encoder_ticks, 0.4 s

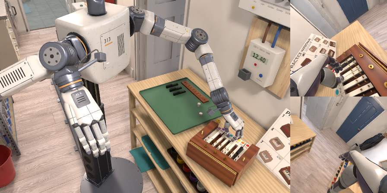R joints 116 95 -83 132 -101 94 -127, 390 -410 577, 0 0 -100, 94 -34 0, 96, tips 15 -12 123, 21 106 124, 4 106 125, -13 107 122, -28 104 102. L joints 67 36 -103 73 38 -33 59, 657 211 165, 5 3 -100, -98 20 -4, 14, tips 15 -32 124, 24 -62 126, 6 -62 125, -10 -41 61, -21 -40 56. Torso joints 913. Base. Camera 748 -712 1056, -43 66 -61, 84 55 0
3363,3130,1100,3549,902,3121,603,96,15,-12,123,21,106,124,4,106,125,-13,107,122,-28,104,102,2813,2461,880,2881,2479,1678,2720,14,15,-32,124,24,-62,126,6,-62,125,-10,-41,61,-21,-40,56,913,0,0,2048

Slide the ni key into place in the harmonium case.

3363,3129,1099,3549,900,3120,603,96,15,-12,123,21,106,124,4,106,125,-13,107,122,-28,104,102,2741,2567,904,3032,2333,1670,2825,14,15,-33,124,23,-61,126,6,-62,125,-10,-40,65,-21,-39,59,913,0,0,2048
